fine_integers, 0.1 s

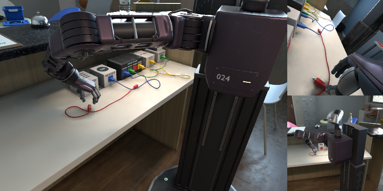R 127 -504 809, -9 -6 -99, -58 81 0, 27, tips 13 20 104, 18 59 106, 3 59 105, -10 59 102, -24 61 92. Base. Camera 713 -45 1257, -80 -31 -51, -38 92 4
12710,-50403,80878,9252,-28964,449,2651,1270,2002,10448,1755,5914,10567,337,5911,10546,-1048,5905,10213,-2356,6076,9156,0,0,0

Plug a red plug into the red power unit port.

12630,-50560,80264,9260,-29111,1113,2255,1269,2352,10398,1756,5614,10517,337,5761,10496,-1048,5705,10213,-2356,5876,9156,-21,3,2
